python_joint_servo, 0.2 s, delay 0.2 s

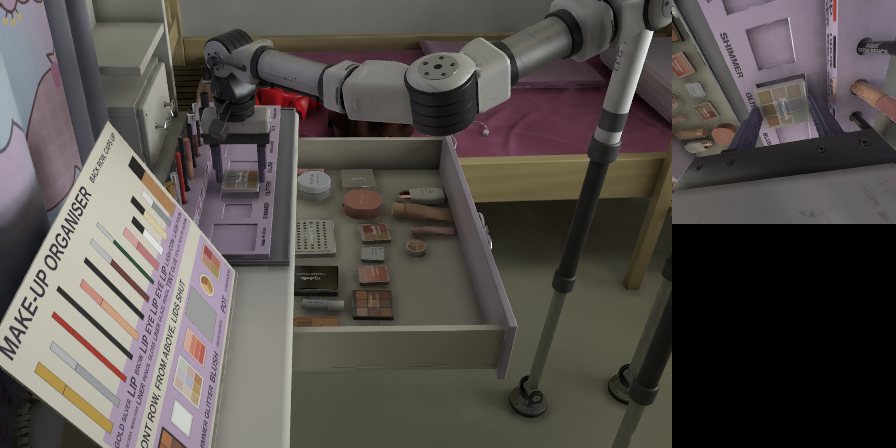R joints -23 74 87 72 106 88 51, 834 -147 171, -1 0 -100, 99 -16 -1, 64. Torso joints 664. Base. Camera 884 899 804, -17 -80 -58, -98 20 2
arm.servo_j([-0.396, 1.286, 1.514, 1.250, 1.854, 1.539, 0.883])
arm.gripper.move(0.064)
torso.move(0.664)
base.move(0.000, 0.000, 0.000)

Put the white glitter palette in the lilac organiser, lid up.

arm.servo_j([-0.392, 1.269, 1.528, 1.230, 1.870, 1.508, 0.902])
arm.gripper.move(0.060)
